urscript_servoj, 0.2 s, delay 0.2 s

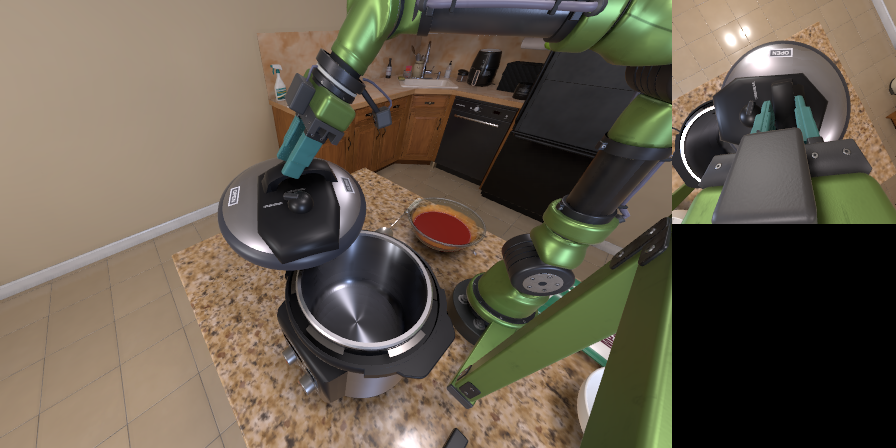R joints -33 -1 2 89 -7 70 -61, 347 285 382, 33 45 -83, 92 -35 18, 32. Camera 43 446 552, 56 -48 -68, -65 -76 0
servoj([-0.5675, -0.0167, 0.0292, 1.5619, -0.1155, 1.2198, -1.0560])
rq_move(169)

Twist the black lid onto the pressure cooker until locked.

servoj([-0.5905, -0.1655, 0.0120, 1.7095, 0.0059, 1.3282, -1.4038])
rq_move(255)
